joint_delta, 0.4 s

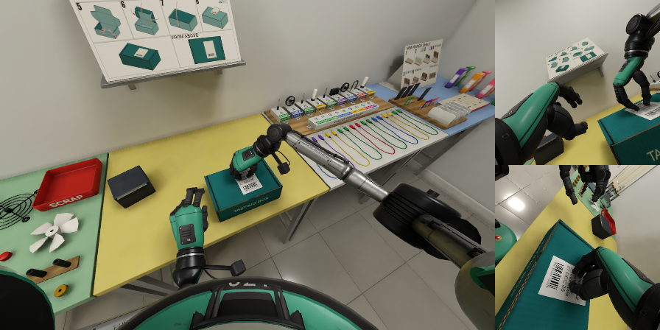R joints 48 24 -58 84 77 -68 -65, 463 11 951, 18 3 -98, -24 97 -2, 16, tips 15 31 124, 20 62 125, 4 62 125, -12 63 122, -27 65 109. L joints -8 46 -64 129 -85 -81 107, 326 130 1014, 85 6 -53, -51 -21 -84, 37, tips 14 -21 124, 24 -73 125, 6 -73 126, -10 -40 66, -22 -39 60. Torso joints 391. Base. Head 0 48. Camera 83 0 1447, 66 0 -75, 0 -100 0

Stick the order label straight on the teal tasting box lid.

R493535495558502497529501t500500501i500500500m500500500r500500500l500500500 L490528509516502494512503t500501500i500499500m500499500r500500499l500500500 B500500500
